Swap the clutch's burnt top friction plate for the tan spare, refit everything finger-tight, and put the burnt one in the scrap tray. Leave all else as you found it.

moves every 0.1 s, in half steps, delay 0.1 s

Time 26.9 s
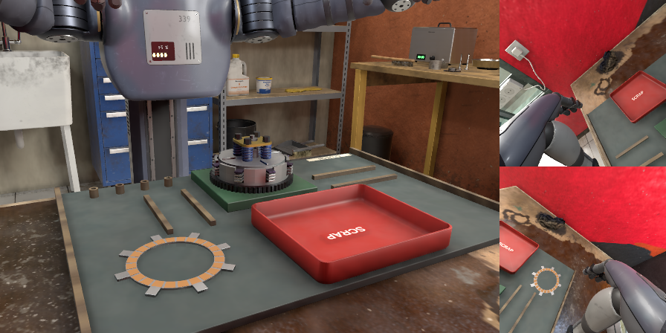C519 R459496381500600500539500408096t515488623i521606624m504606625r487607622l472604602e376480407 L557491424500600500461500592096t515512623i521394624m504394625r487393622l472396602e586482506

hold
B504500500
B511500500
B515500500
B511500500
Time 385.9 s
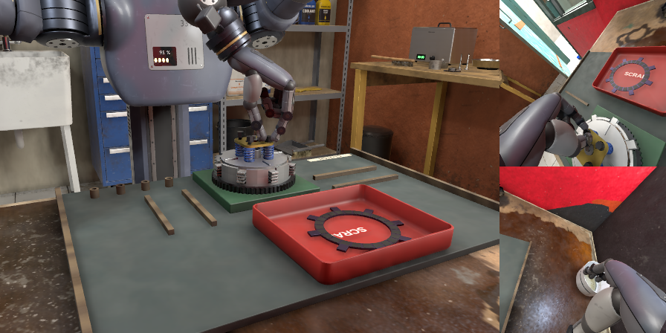C519 R416496376500600500501500400096t515488623i521606624m504606625r487607622l472604602e349487420 L510544414500600500401500513000t516463624i516443625m507456570r490460562l479460556e544462457

L502502499500610500500i502512496m500500497r500500497l500500498
L502502499500610500500m500500497l500500498
L502502499500610500500t498486495m500500497r500499497l500500498e582512569
L501502497500610500500i502513495m500500497l500499498
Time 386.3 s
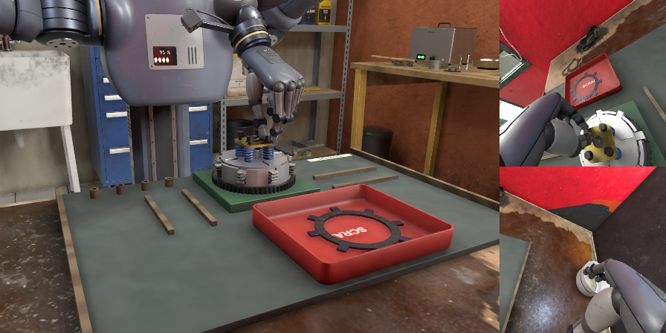C519 R416496376500600500501500400096t515488623i521606624m504606625r487607622l472604602e349487420 L510544415500600501435499576000t517463624i516443625m507456567r490460559l479460553e559461468

L501500497500608500500e573524573
L502502499498602501500e553512566
L502502499498584501500m500499499r499499499l500499499
L499502498501568502500
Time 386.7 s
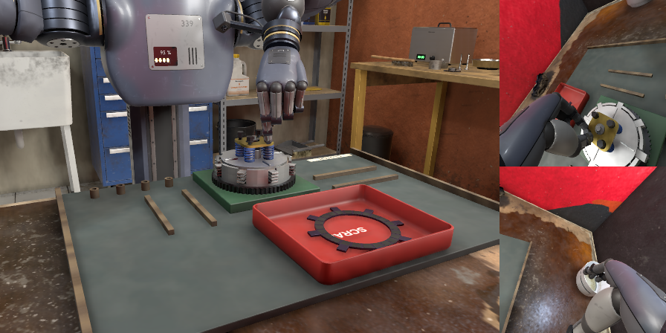C519 R417496376500600500501500400096t515488623i521606624m504606625r487607622l472604602e349487420 L511544415501600501517499599000t518462624i516442625m507456564r490459557l479459552e573464483

L497502499501562502500
L496502500499562503500t498486495r500498499e525542510
L494500500499564503500e532576501
L493500503501564502500e532594494
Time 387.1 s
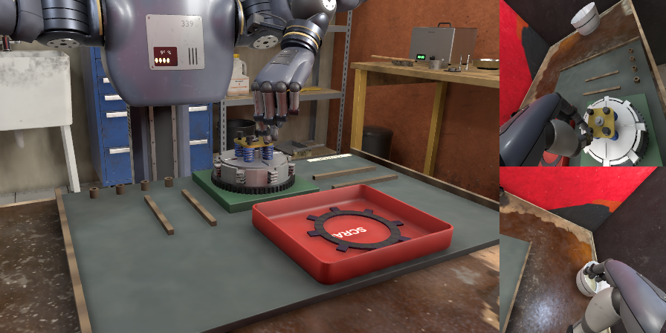C519 R417496376500600500501500400096t515488623i521606624m504606625r487607622l472604602e349487420 L511544414501600500560500580000t516462624i516442625m507455563r490457556l478458551e578468487

L489500506503566501500e521598483
L488500509503578501500e508604471
L490500512503592501500e489594453
L489500517504602500500e470560439
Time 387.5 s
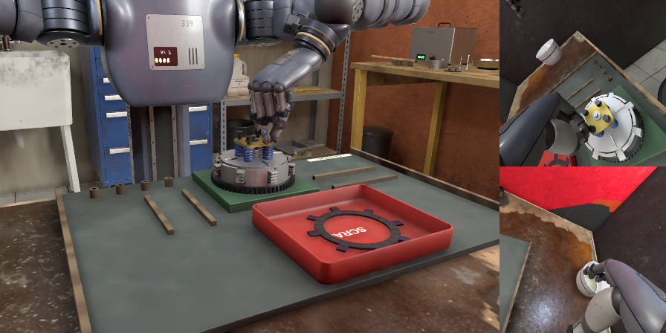C519 R417496375500600500500500400096t515488623i521606624m504606625r487607622l472604602e349487420 L512544412501600498592500538000t514455622i516444625m507455563r490457556l478458551e583489484

L489502521506608500500e455536427
L492502518504612500500e446522424
Re499496503 L499502513504612500500e437504424
L506502511504612499500e433488431
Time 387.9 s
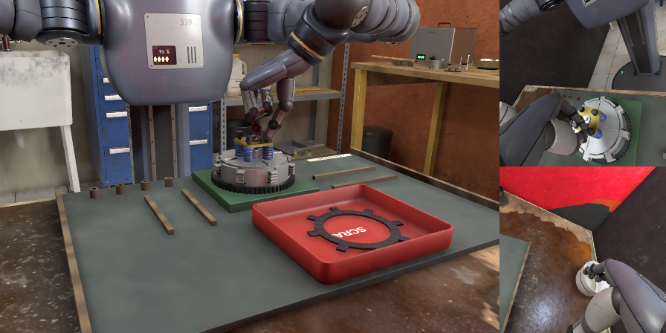C519 R416496376500600500500500400096t515488623i521606624m504606625r487607622l472604602e348487420 L509544413500600499592500460000t512454621i516444625m507455563r490457556l478458551e574499469

R505498502 L507502508501612497500e431490436
L508502505501610497500e429466443
R503498503 L510502505503610497500e430434456
L511502502500610496500e436436467
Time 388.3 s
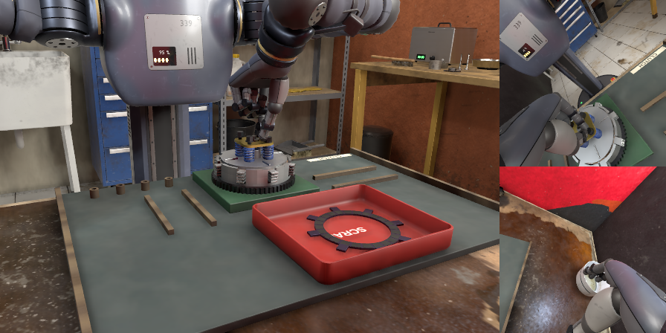C519 R416496376500600500501500400096t515488623i521606624m504606625r487607622l472604602e348487420 L509544414499600499531499405000t511454621i516444625m507455563r490457556l478458551e559494455

L513502499501606497500e447444479
L512500498501544497500t505497499i502509496m500500501r500501501l500500501e476470492
L511498496501454497500t504505502i500502499m500501505r500503503l500500503e512494508
R504500499 L509498496499404498500t504512503i500496501m499501509r500502505l500501505e538504522
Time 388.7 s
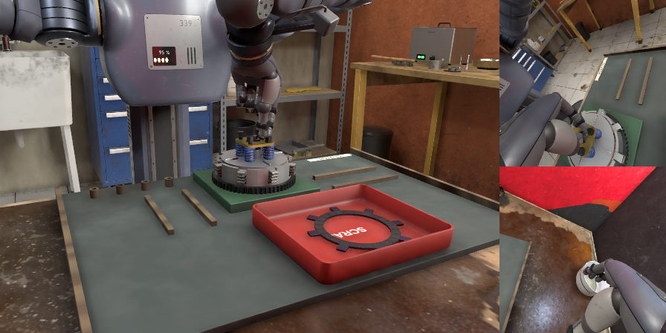C519 R416496376500600500501500400096t515488623i521606624m504606625r487607622l472604602e348487420 L509543415499600500484499401000t511454621i516444624m507455564r490457556l478458551e549483451

L509498496499390498500t504514503i499494501m499501505r500502509l501502507e553502533
L506500498500388500500t505516504i499494501e564502544
L503500501501388502500t504513502m500500502
L501496502501388502500t501504501i499499500e570490565
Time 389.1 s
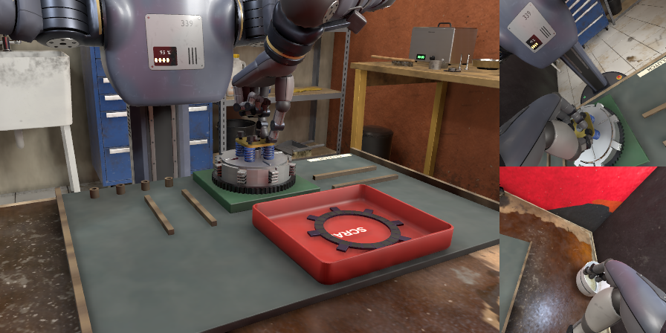C519 R417496376500600500501500400096t515488623i521606624m504606625r487607622l472604602e348487420 L510543414501600499561499421006t515468624i516439626m506456570r490460565l479460558e559484457

L500496500501388502500t500499500l500501501
L500498500501390502500m500500502e557472577
L500498500501390502500t499497500m500500502
L499498498498392501500i500499500
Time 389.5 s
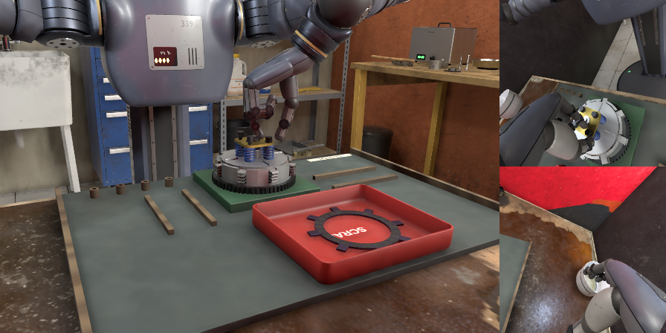C519 R417496376500600500501500400096t515488623i521606624m504606625r487607622l472604602e348487420 L510543414501600500600499492007t516469625i515439625m506457573r490460566l478461559e573480472

L499498498498398501500e510430560
L498498501499412503500
L498498501498432501500
L497500499500446500500e448410509
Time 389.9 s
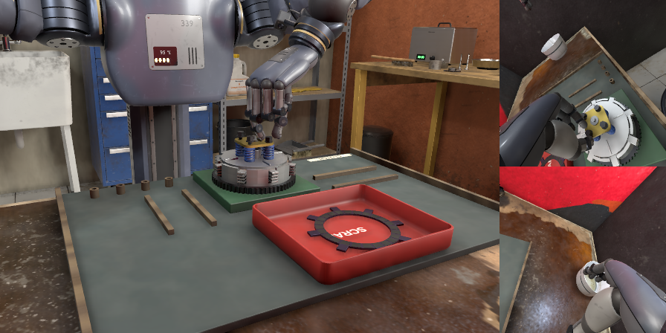C519 R417496376500600500501500400096t515488623i521606624m504606625r487607622l472604602e348487420 L510543415500600500580500559006t515468625i516438625m506456574r490460566l478461559e576466485

L499500498500450500500
L502498499500452500500e418410497
L500498500500460500500e444444498
L500500500500466500500e470474499
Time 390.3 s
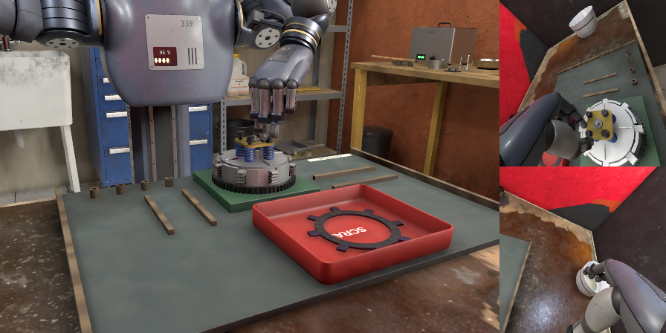C519 R416496376500600500501500400096t515488623i521606624m504606625r487607622l472604602e348487420 L510543414500600500557499582006t515468625i516438625m506456574r490460566l478461559e561446486

L502500499500470500500e482486498
L500500500500472500500
L499498498500470500500e510510498
L499498498500470500500
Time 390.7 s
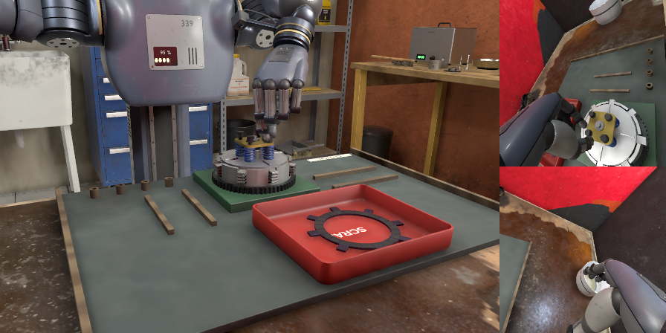C519 R417496376500600500501500400096t515488623i521606624m504606625r487607622l472604602e348487420 L510543415501600501534499594006t515468625i516438625m506456574r490460566l478461560e556442485

L502500499498470501500e528526496
L500500500498456501500e531538486
L500500500501428502500e509534469
L502500499500406500500e478522448
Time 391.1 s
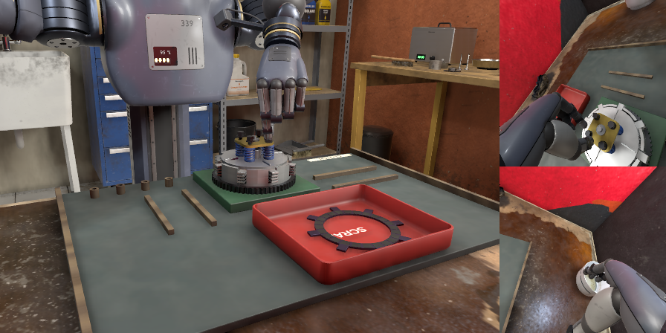C519 R417496376500600500501500400096t515488623i521606624m504606625r487607622l472604602e348487420 L510543414500600500502500600006t515468625i516438625m506456574r490460566l478461560e562448484

L500500500500396500500
L498502501500392500500
L500502500502390499500e432514428
L500504500502390499500e465558424
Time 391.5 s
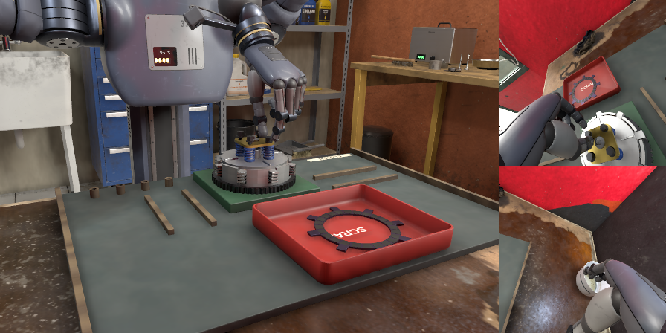C519 R416496376500600500501500400096t515488623i521606624m504606625r487607622l472604602e348487420 L511543414499600499431500572006t515468625i516438625m506456574r490460566l478461560e553451471

L501506502502390499500e474570431
L501508504502390499500t500493499i500504500
L499508503502390499500
L496504501500408500500t500499500i500504500
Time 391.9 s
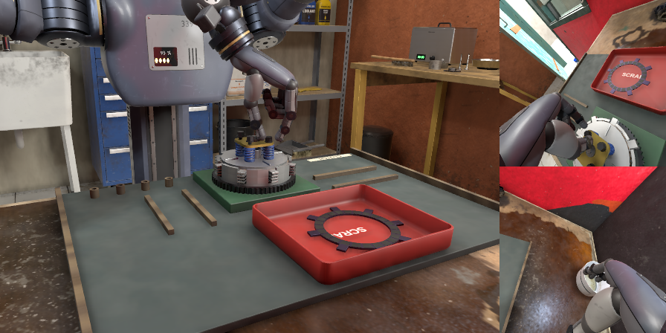C519 R417496376500600500501500400096t515488623i521606624m504606625r487607622l472604602e348487420 L511543415500600500400500497003t514466625i516440625m506456574r490460566l478461560e545462458

L500502500500450500500t501501500i501505500
Lt501497499i500504499
Lt502490497i501508497m500500498r500499498l501499498
Lt503483495i502511495m500500497r500500497
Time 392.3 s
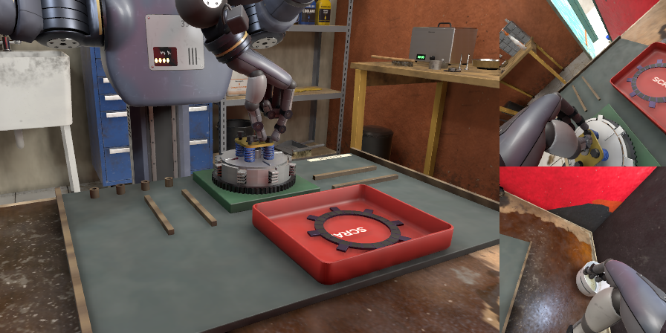C519 R417496376500600500501500400096t515488623i521606624m504606625r487607622l472604602e348487420 L511544415500600500406500465000t514465624i516443626m506456574r490460566l478461559e541465454

L500502500500516500500l501499497
L502502499500554500500i502512495m500500497r500500497e512484515
L502502499500586500500m500500497r500500497l500500498
L502502499500598500500m500500497l500500498
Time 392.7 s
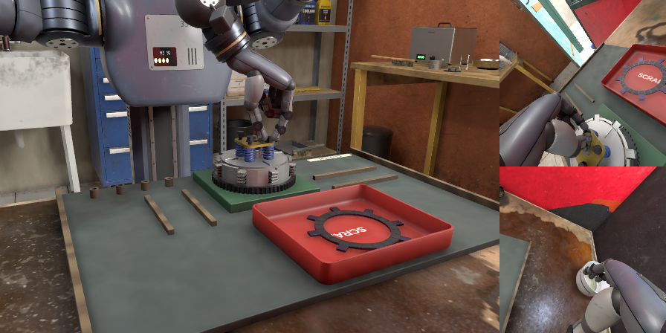C519 R416496376500600500501500400096t515488623i521606624m504606625r487607622l472604602e348487420 L510544414500600500400500491000t515463624i516443625m506456570r490460562l479460556e543464455

L504502499500598500500t501486495m500500497r500500497l500500498e547482540
L502502499500598500500
L502502499500598500500i502512496m500500497r500499497l500499498
L502502499500598500500e571504558
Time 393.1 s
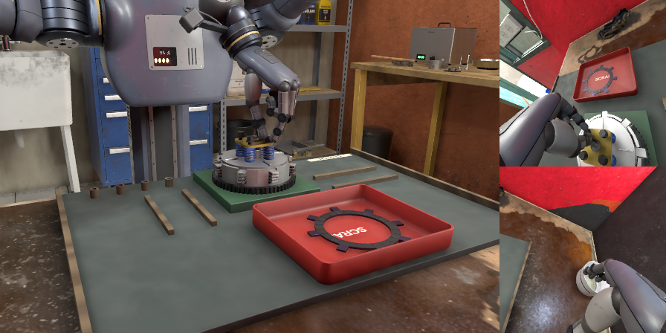C519 R416496376500600500501500400096t515488623i521606624m504606625r487607622l472604602e348487420 L510544415499600500421499561000t515463624i516443625m506456567r490460559l479460554e553460463

L501502497500598500500
L501502497500598500500m500500497r500499498l500499498e570520565
L502502499500596500500
L500502500498588501500e549520556
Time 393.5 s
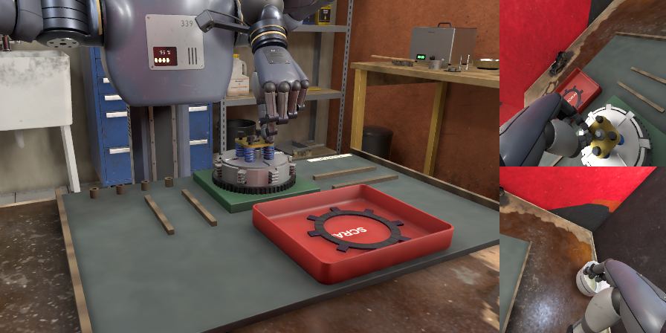C519 R417496376500600500501500400096t515488623i521606624m504606625r487607622l472604602e348487420 L510544415500600501483499599000t516463624i516443625m507456564r490459557l478459552e568463477

L500504500498582501500t498487495m500499499r499499499e530504544
L500504500500572500500
L497502499501564502500
L495502498501560502500t494488495i503515494r500499500e522538507
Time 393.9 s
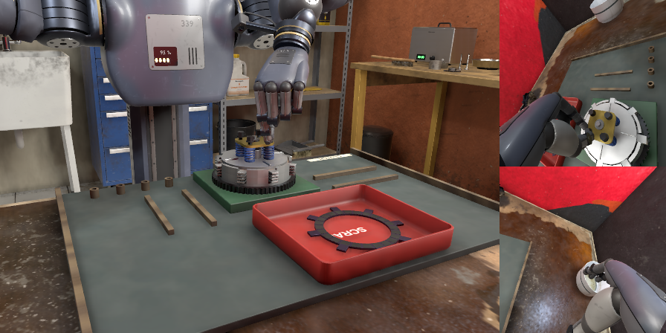C519 R417496376500600500501500400096t515488623i521606624m504606625r487607622l472604602e348487420 L511544414501600500541499591000t520462624i516441626m507455563r490458556l478458551e576465486

L494502500501562502500t496487495e530570499
L493502503503564503500
L490502508503564503500
L489500511503564501500t503493498i502513495
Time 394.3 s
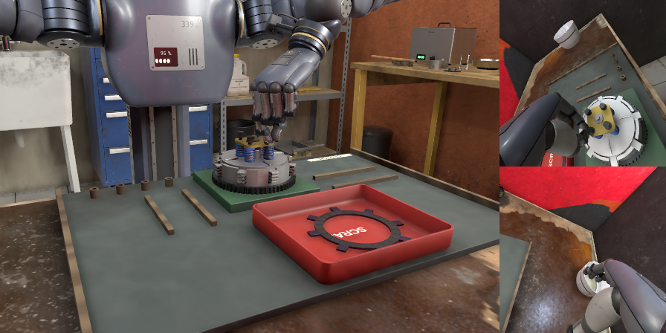C519 R417496375500600500501500400096t515488623i521606624m504606625r487607622l472604602e348487420 L512544413501600499577500564000t514456621i516443625m507455563r490457556l478458551e581476487

L490500514503566501500
L489500515504566500500
L487500518506566500500e482528460
L489500521507566502500e477520457
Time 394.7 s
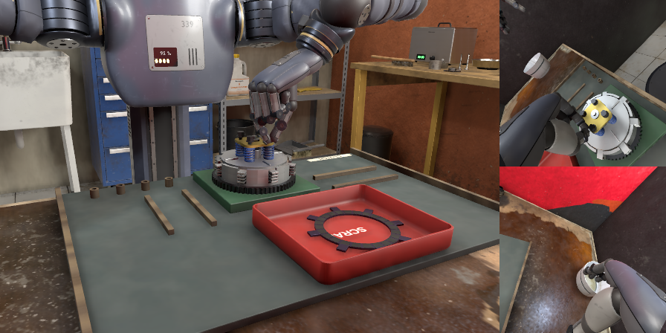C519 R417496375500600500500500400096t515488623i521606624m504606625r487607622l472604602e348487420 L512544412501600498598499522000t515454621i516444625m507455563r490457556l478458551e581487481

L490500523507552502500
L497502514504526500500t503496499i502509497m500500499r500499499l500500499
Lt504495498i502510496
hold
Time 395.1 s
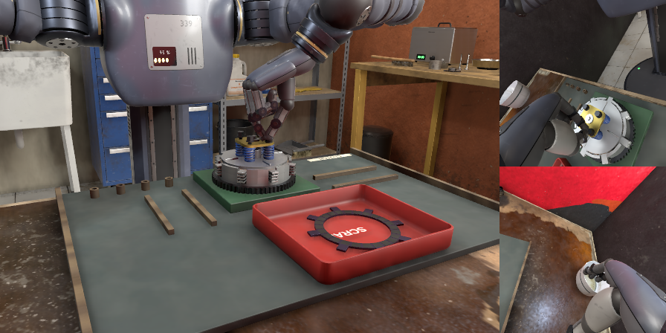C519 R416496376500600500500500400096t515488623i521606624m504606625r487607622l472604602e348487420 L510543413500600499600500492000t512455621i516445624m507455562r490457556l478458551e577490474

Li502511496
Lt504496499i501510497m500500501r500501501l500500501
Lt503503501i500503499m500502504r500500503l501501503
Lt503511503i499496501m500503507r500503508l501502507
Lt503513503i499493501m500501511r500502506l501502505
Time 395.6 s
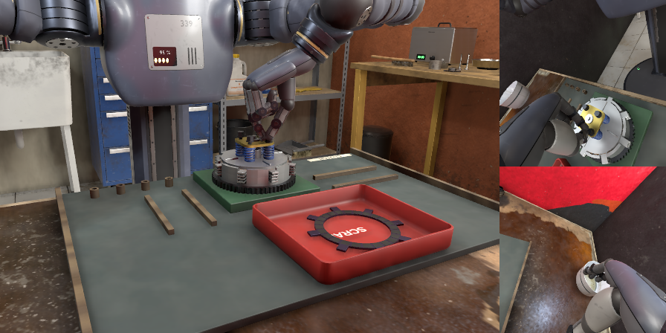C519 R416496376500600500501500400096t515488623i521606624m504606625r487607622l472604602e348487420 L510543414500600499600500492000t512455621i516445625m507456564r490457557l478459552e577490474

Lt504515503i499493500
Lt506515503m499498504r500500502l500500502
Lm499499502r500500502
Lt501500501
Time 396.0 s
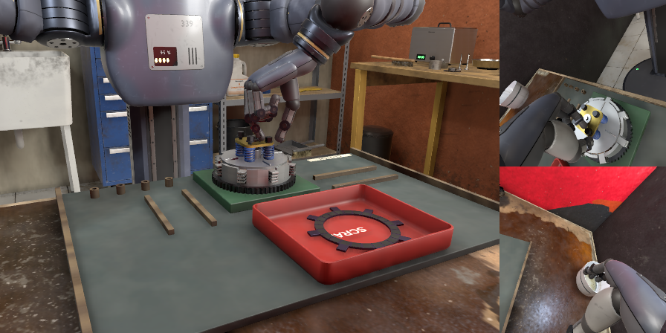C519 R417496376500600500501500400096t515488623i521606624m504606625r487607622l472604602e348487420 L511544414500600499600500492008t516470624i516439625m506456573r490459563l478460557e577490475

L497484503502494499500t499497500i500498501r500500502l500500502
L497454503502482499500
L493446503500458500500l501500501e511458530
L489468504500426500500i500501500r500501501e518452547
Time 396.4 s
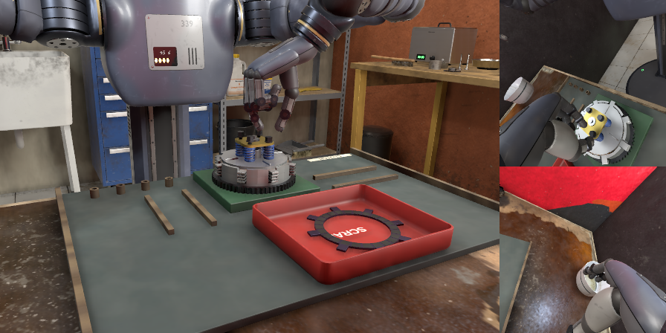C519 R417496376500600500501500400096t515488623i521606624m504606625r487607622l472604602e348487420 L510538414501600500600499502007t515469625i516437625m506456574r490459565l478460559e578488476

L487490505500412500500l501501501e515446552
L489500504499418503500e504436544
L489502504499426503500e488426530
L489504504501432502500
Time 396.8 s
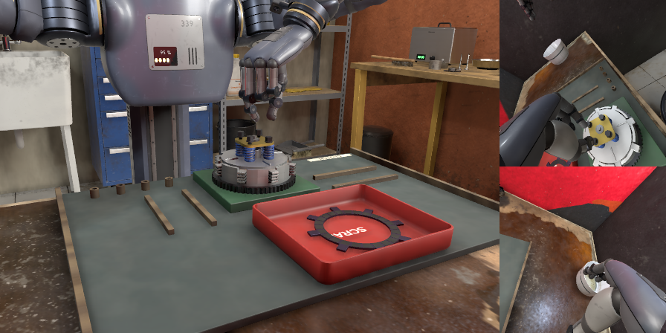C519 R417496376500600500501500400096t515488623i521606624m504606625r487607622l472604602e348487420 L508536415500600500581500559007t515469625i516438625m506456574r490460566l479461560e580476486

L489504504500436500500
L491504504500440500500
L493504505500438500500e479474489
L491504504500432500500e494516472
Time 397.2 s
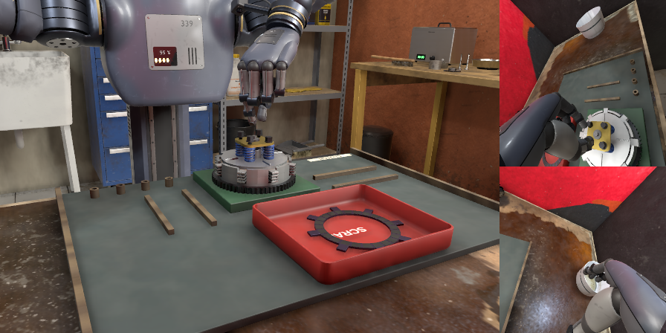C519 R416496376500600500501500400096t515488623i521606624m504606625r487607622l472604602e348487420 L505536416500600500545500589007t515469625i516438625m506456574r490460566l479461560e574460488

L490504502500426500500e494532455
L489504500500416500500e471512440
L485504501500406500500e437482430
L484506504500398500500e413470424
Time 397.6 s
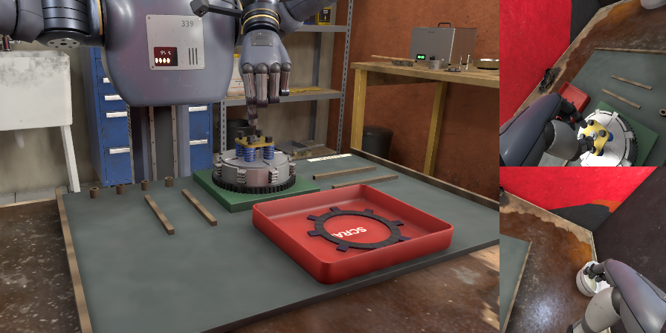C519 R417496376500600500501500400096t515488623i521606624m504606625r487607622l472604602e348487420 L504537417500600501496499600007t515469625i516438625m506456574r490460566l479461560e570463479

L484506504500396500500e403474426
L487506505500402500500e406486433
L489506506500412500500e423494448
L491504505500434500500
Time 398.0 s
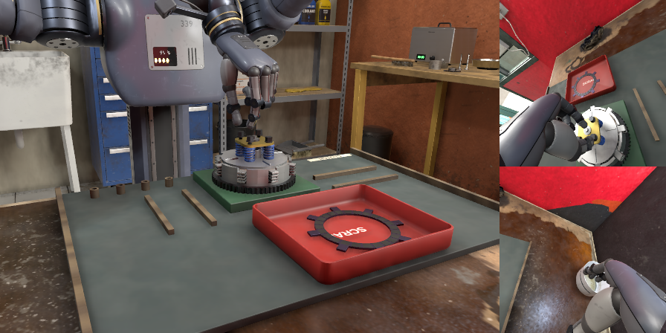C519 R416496376500600500501500400096t515488623i521606624m504606625r487607622l472604602e348487420 L500539418499600500423500564007t515469625i516438625m506456574r490460566l479461560e551458464

L494502502502468499500
hold
L500500500500500500500
hold
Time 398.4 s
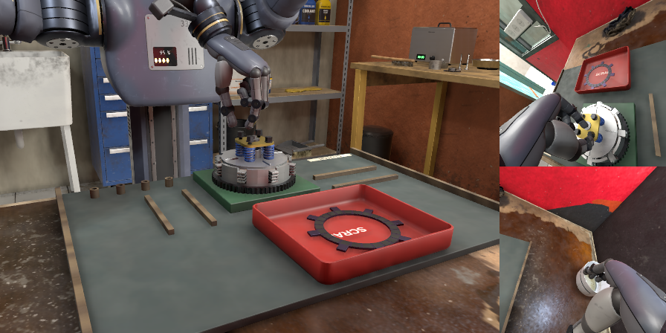C519 R417496376500600500501500400096t515488623i521606624m504606625r487607622l472604602e348487420 L499539418500600500411500545007t515469625i516438625m506456574r490460566l479461560e544459459

hold
L500500500500516500500
L502502499500530500500
L503504501500534500500
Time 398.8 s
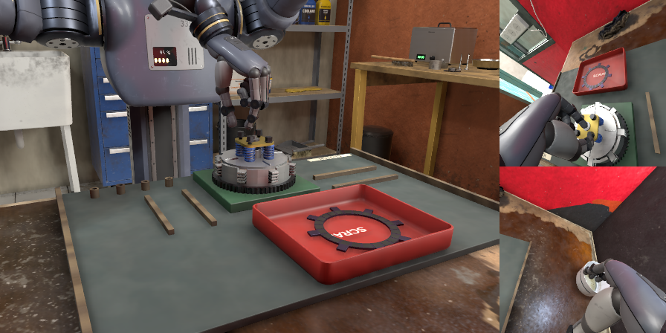C519 R416496376500600500501500400096t515488623i521606624m504606625r487607622l472604602e348487420 L499539418500600500415500552007t515469625i516438625m506456574r490460566l479461560e545458459

L501506502500532500500
L500514500500520500500
L500522500
L500518500
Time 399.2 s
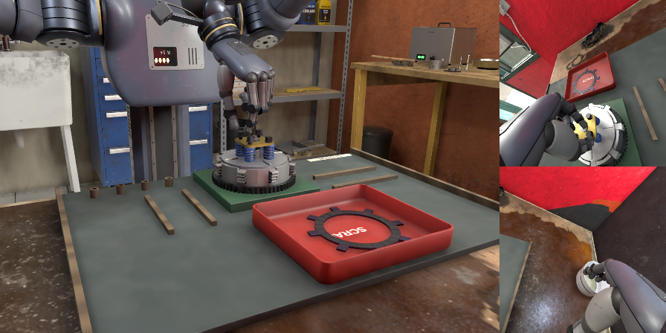C519 R417496376500600500501500400096t515488623i521606624m504606625r487607622l472604602e348487420 L499542418500600500426500567007t515469625i516438625m506456574r490460566l479461560e549460461

hold
hold
Lt500495500i500503500
Li500504500
Lt499495500i500504500
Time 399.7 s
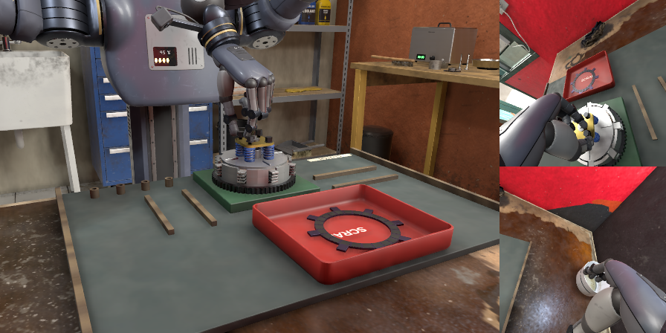C519 R416496376500600500501500400096t515488623i521606624m504606625r487607622l472604602e348487420 L499543418500600500426500567006t515468625i516439625m506456574r490460566l479461560e549461461

Lt500500499i501505500
Li501505500
Lt500497499i500501500
Lt500491498i500505498m500500499r500500499l500499499
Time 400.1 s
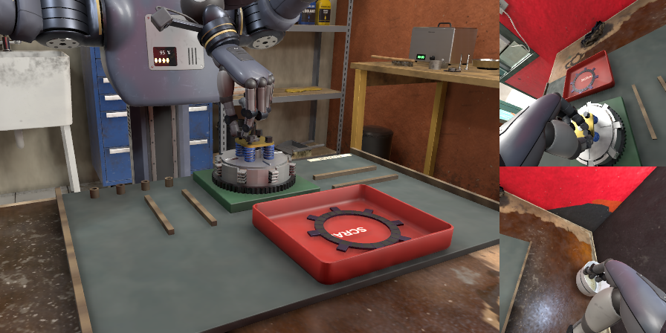C519 R416496376500600500501500400096t515488623i521606624m504606625r487607622l472604602e348487420 L499543418500600500426500567002t515467624i516443626m506456574r490460566l479461560e549461460

Lt501485496i501509496m501500497r500500497l500500497
Lt501483495i502513495l501500497
Lm500500497r500500497l501500497
Lm500500497r500500497l501499497
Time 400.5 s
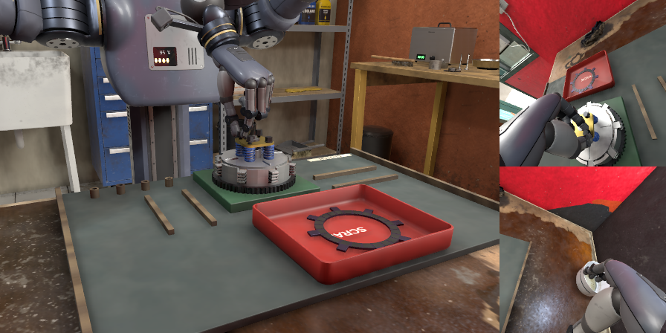C519 R416496376500600500501500400096t515488623i521606624m504606625r487607622l472604602e348487420 L499543418500600500426500567000t515464624i516444625m507456572r490460563l479461557e549461460

Lm500500497r500500497
Lm500500497r500500497l500500498
L500500500500508500500m500500497r500500497l500500498
L500500500500544500500e533498524
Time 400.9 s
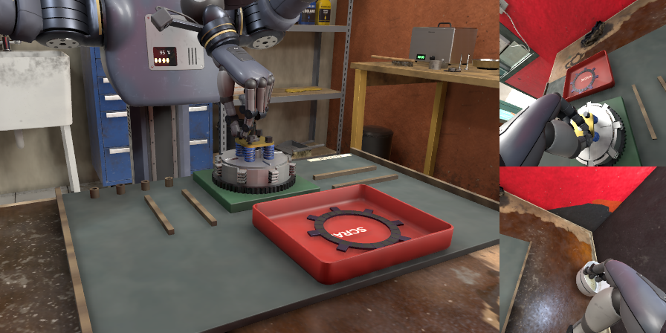C519 R416496376500600500501500400096t515488623i521606624m504606625r487607622l472604602e348487420 L499543418500600500426500568000t515464624i516444625m506456568r490460560l479460554e549461460

L502500499501582502500m500500497r500499498l500499498
L502500499501600502500e583514560
L500500500500602500500
L500500500500600500500m500500497r499499499l500499499e572524565
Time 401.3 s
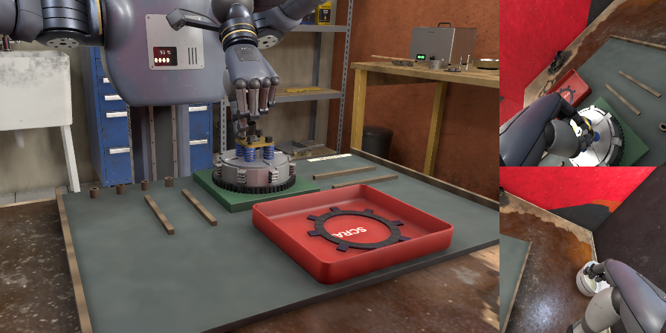C519 R417496376500600500501500400096t515488623i521606624m504606625r487607622l472604602e348487420 L499543418500600501478499598000t516464624i516444625m506456565r491459558l479460552e561462469

L500500500500598500500e552514559
L501500502498586501500e532502544
L503500501499572503500i502513495m500499499r500499499l500499499
L502500499501564502500
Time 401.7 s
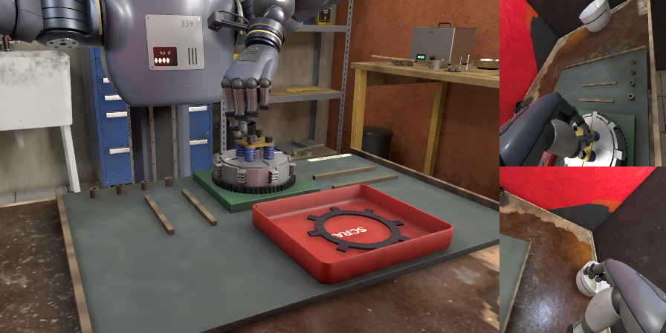C519 R417496376500600500501500400096t515488623i521606624m504606625r487607622l472604602e348487420 L499543419501600500545499589000t516463624i516444626m507455563r490459557l478459552e572465481

L499500498501562502500e529558502
L499500498501562502500e536594495
L502500499501562502500e527602487
L499500498500568500500e515608477
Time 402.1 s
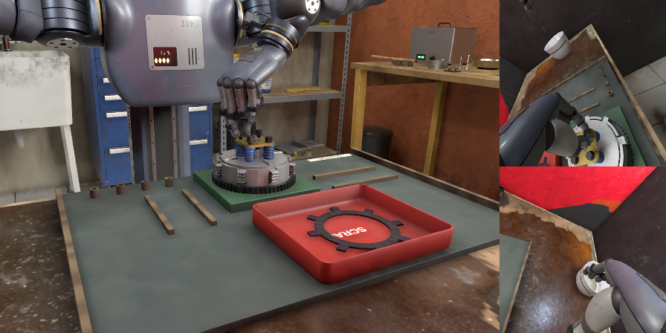C519 R417496376500600500501500400096t515488623i521606624m504606625r487607622l472604602e348487420 L499543419500600500581500558000t516464624i516444625m507455562r490458556l478458551e578476482

L500500500502584499500
L502500499502598499500
L500500500503604501500
L500500500503604501500t500488495r500499499
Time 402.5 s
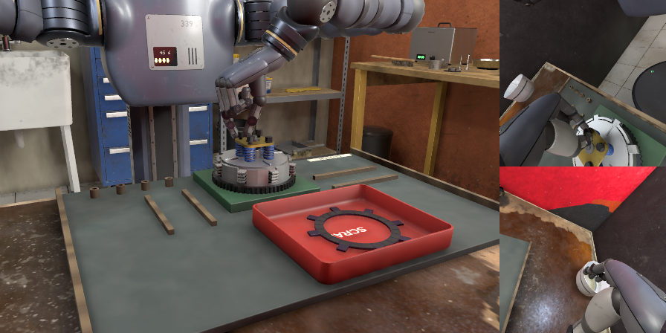C519 R417496376500600500501500400096t515488623i521606624m504606625r487607622l472604602e348487420 L499543419501600499600499507000t516463624i516443626m507455562r490458556l478458551e577494474

L500500500502604499500
L500500500502604499500e432498434
L500500500502604499500e427482438
L500500500501604497500e428482446
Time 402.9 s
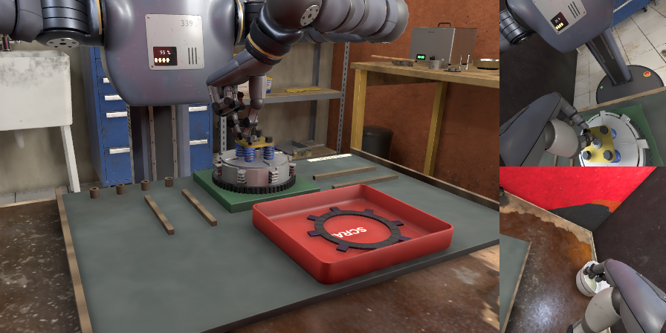C519 R417496376500600500501500400096t515488623i521606624m504606625r487607622l472604602e348487420 L499543419500600499568500427000t516463624i516443626m507455562r490457556l478458551e565498460

L500500500501604497500e430462456
L500500500501604497500e428436463
L500498500499604498500e435430475
L500498500500570500500t500492498i502509497e459454488
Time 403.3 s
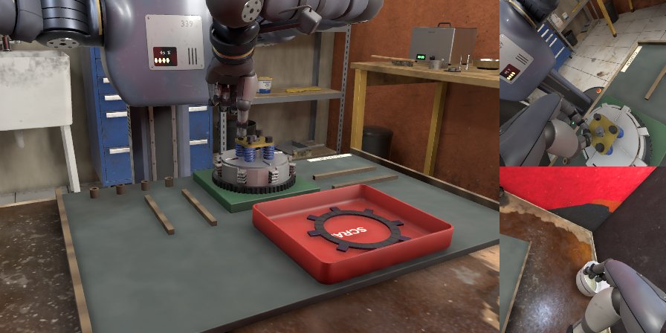C519 R417496376500600500501500400096t515488623i521606624m504606625r487607622l472604602e348487420 L499543419500600499496499400000t515463624i516443626m507455562r490457556l478458551e549489450

L500498500502486499500t500499500i500502500
L500496500500418500500t500501500i500499500e538500520
L502496499498394501500t500502500i499497500
L500494500500390500500t500503499i499497499e568498543
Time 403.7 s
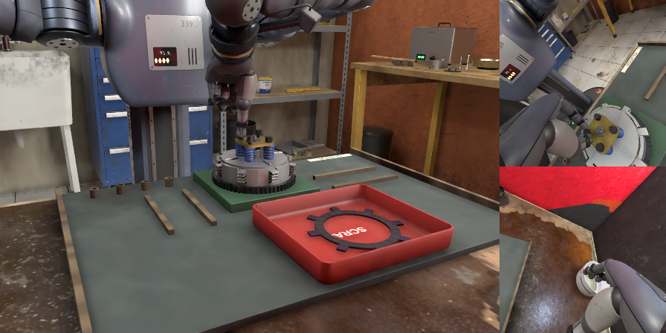C519 R417496376500600500501500400096t515488623i521606624m504606625r487607622l472604602e348487420 L499543419500600500506500400001t515464624i516442626m507455562r490457556l478458551e548484450

L498494501501390502500e571492552
L498496501499392503500t500501500
L501498502499392503500i500498500m500500501r500500501l500500501e571482569
L503498501498392501500i500499500m500501505r500502504l500502503
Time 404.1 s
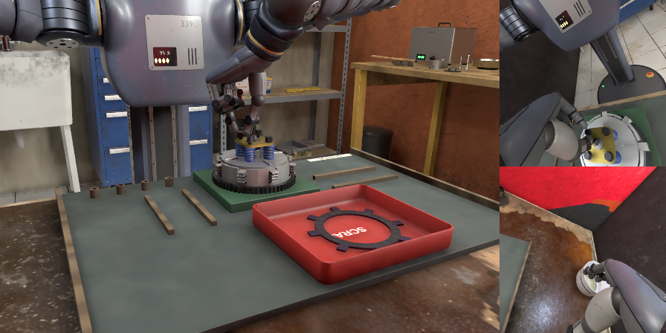C519 R416496376500600500501500400096t515488623i521606624m504606625r487607622l472604602e348487420 L499542418501600500584499446005t515467624i515439625m507455562r490457556l478458551e563483461

L500498500500390500500t500501500m500502507r500503505l501503504e549458573
L498500501499392503500m500503506r500502506l500502504
L498498501498400501500t500501500m500501505l501502503e508422559
L498498501498410501500m500500505l501501503
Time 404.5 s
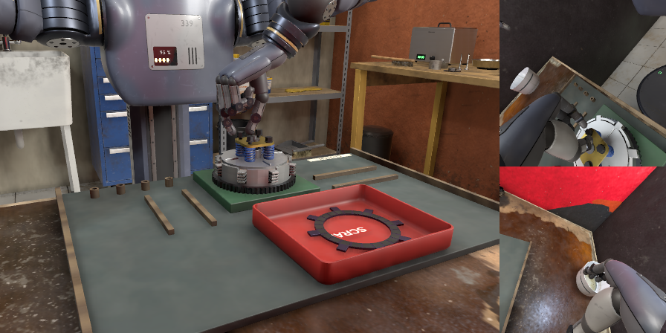C519 R417496376500600500501500400096t515488623i521606624m504606625r487607622l472604602e348487420 L499542418501600501599499516005t515467624i516438625m507457569r490460560l478460555e574474476

L498498501498438501500r500500502l501501503e467414525
L498498501501466502500r500500502
L502500499500480500500r500500502
L502502499500482500500m499500501r500500502l500500501
